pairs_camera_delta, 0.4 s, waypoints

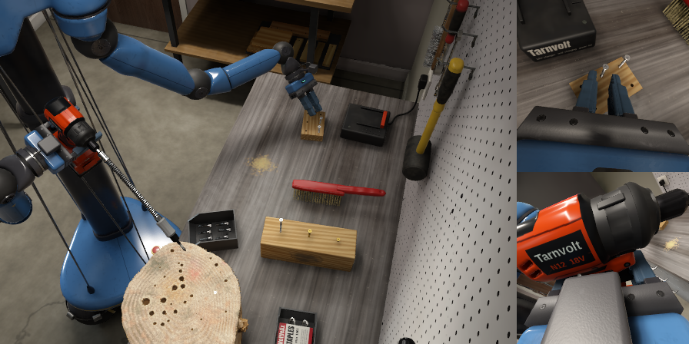R -394 -108 1034, 65 -61 45, 65 76 10, 65. L 196 -214 1573, 51 84 20, -74 55 -39, 21. Base. Camera 1214, -2 -59 -80

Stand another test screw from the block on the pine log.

R: position x=-1 y=-2 z=-1 rotation rx=-0.5 ry=+0.0 rz=+0.0 grip=-2 | L: position x=+14 y=+25 z=+10 rotation rx=-0.1 ry=+0.0 rz=+0.0 | base forward=+0 left=+0 turn_left=+0.0
